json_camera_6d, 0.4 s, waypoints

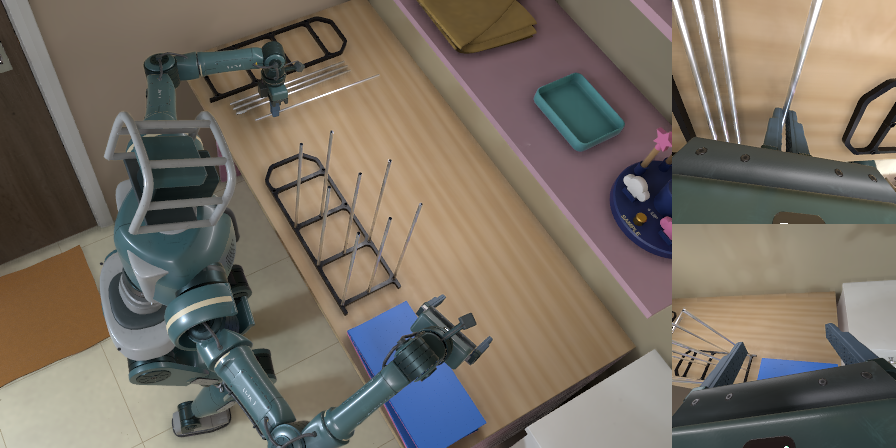R 249 191 1392, 53 -20 82, 71 64 -30, 110. L -181 -335 2101, -5 59 81, 36 76 -54, 7. Base. Camera 1728, 8 -49 -87
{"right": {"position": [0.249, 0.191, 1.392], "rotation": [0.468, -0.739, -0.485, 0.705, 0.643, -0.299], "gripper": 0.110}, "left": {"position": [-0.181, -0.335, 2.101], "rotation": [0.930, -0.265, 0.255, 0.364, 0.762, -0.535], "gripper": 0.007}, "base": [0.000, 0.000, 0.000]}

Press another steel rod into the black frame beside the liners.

{"right": {"position": [0.249, 0.191, 1.392], "rotation": [0.468, -0.739, -0.485, 0.705, 0.643, -0.298], "gripper": 0.110}, "left": {"position": [-0.073, -0.290, 2.045], "rotation": [0.959, -0.220, -0.178, 0.023, 0.690, -0.724], "gripper": 0.000}, "base": [0.000, 0.000, 0.000]}
